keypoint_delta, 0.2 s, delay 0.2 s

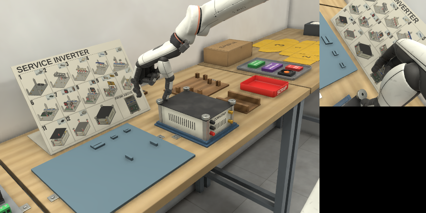R -57 405 980, -11 99 4, -96 -11 27, 47, tips 17 19 176, 21 113 178, 9 62 105, -14 57 94, -30 55 85. Base. Camera 512, -3 42 91, 100 7 0

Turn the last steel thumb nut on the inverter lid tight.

R500501494497499500506500498t504501500i500500500m500500500r500500500l500500499 B500500500
